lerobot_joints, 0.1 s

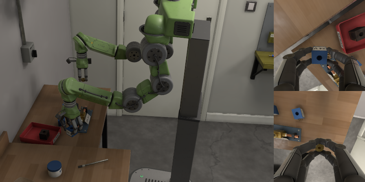R joints -12 -4 72 40 127 139 -151, 533 -104 154, 0 0 -100, 34 -94 0, 0, tips 18 -4 145, 18 4 145, -18 6 147, -18 -5 147. L joints 15 -17 57 71 123 144 -98, 455 301 99, 1 0 -100, 90 -44 0, 35, tips 18 26 146, 18 -25 146, -18 -25 146, -18 26 146. Torso joints 805. Base. Camera -89 1535 1164, 15 -83 -53, -98 -20 4
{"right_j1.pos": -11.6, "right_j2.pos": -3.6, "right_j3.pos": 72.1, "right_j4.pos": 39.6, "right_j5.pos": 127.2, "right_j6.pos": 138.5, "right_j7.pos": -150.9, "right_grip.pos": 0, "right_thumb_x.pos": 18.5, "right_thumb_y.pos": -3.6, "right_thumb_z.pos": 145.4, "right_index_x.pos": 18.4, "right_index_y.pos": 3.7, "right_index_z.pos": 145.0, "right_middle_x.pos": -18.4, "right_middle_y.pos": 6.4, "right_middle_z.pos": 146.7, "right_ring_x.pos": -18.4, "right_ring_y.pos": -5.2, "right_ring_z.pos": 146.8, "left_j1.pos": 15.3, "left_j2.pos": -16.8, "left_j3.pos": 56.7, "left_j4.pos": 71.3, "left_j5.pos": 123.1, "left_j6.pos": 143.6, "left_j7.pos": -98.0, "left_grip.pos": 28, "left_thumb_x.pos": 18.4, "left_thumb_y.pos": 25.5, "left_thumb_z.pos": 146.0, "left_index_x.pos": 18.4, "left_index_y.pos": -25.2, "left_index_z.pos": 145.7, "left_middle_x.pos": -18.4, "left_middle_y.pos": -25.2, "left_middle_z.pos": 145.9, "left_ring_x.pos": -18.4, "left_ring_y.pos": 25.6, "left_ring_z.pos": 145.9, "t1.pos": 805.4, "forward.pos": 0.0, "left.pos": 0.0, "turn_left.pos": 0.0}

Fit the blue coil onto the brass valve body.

{"right_j1.pos": -11.5, "right_j2.pos": -3.5, "right_j3.pos": 72.1, "right_j4.pos": 39.7, "right_j5.pos": 127.3, "right_j6.pos": 138.5, "right_j7.pos": -150.9, "right_grip.pos": 0, "right_thumb_x.pos": 18.8, "right_thumb_y.pos": 0.4, "right_thumb_z.pos": 143.4, "right_index_x.pos": 18.4, "right_index_y.pos": -2.7, "right_index_z.pos": 141.9, "right_middle_x.pos": -18.4, "right_middle_y.pos": -3.6, "right_middle_z.pos": 141.6, "right_ring_x.pos": -18.4, "right_ring_y.pos": 5.9, "right_ring_z.pos": 141.7, "left_j1.pos": 11.0, "left_j2.pos": -19.2, "left_j3.pos": 63.0, "left_j4.pos": 68.9, "left_j5.pos": 120.1, "left_j6.pos": 147.9, "left_j7.pos": -106.5, "left_grip.pos": 16, "left_thumb_x.pos": 18.4, "left_thumb_y.pos": 7.4, "left_thumb_z.pos": 139.5, "left_index_x.pos": 18.4, "left_index_y.pos": 2.5, "left_index_z.pos": 134.9, "left_middle_x.pos": -18.4, "left_middle_y.pos": 2.0, "left_middle_z.pos": 135.2, "left_ring_x.pos": -18.4, "left_ring_y.pos": -2.1, "left_ring_z.pos": 135.3, "t1.pos": 805.5, "forward.pos": 0.0, "left.pos": 0.0, "turn_left.pos": 0.0}
